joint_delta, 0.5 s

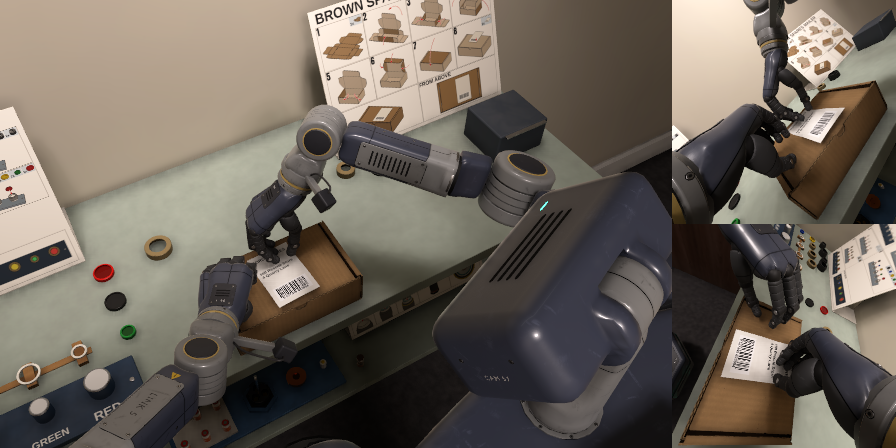R joints 9 81 -70 58 89 -78 -28, 553 36 884, -11 -11 -99, 26 96 -13, 13, tips 15 33 124, 21 61 126, 4 60 125, -13 61 122, -27 63 109. L joints 62 97 -113 118 -2 -21 96, 503 122 889, 42 -27 -87, -73 47 -50, 27, tips 15 -26 124, 21 -68 125, 4 -68 125, -13 -68 121, -28 -70 109. Torso joints 468. Base. Camera -99 283 1758, 57 -31 -76, -50 -87 -2

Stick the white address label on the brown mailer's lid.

R497495497493500500495507t500500500i500500500m500514505r500500500l500500500 L500489496495494499496502t500502500m499500500 B500500500
